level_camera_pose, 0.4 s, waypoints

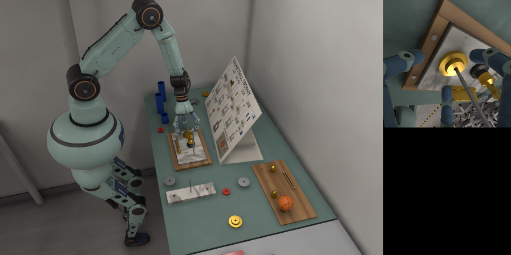R -66 961 1070, 8 93 -35, 20 -36 -91, 69, tips 0 -43 144, 37 21 145, -37 21 145. Base. Camera 1010, -3 66 75, 100 4 0
R483740517508593465520464409069t500500500i500500500m500500500 B500500500

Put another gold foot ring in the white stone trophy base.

R483738518508593465520464409069t500501500
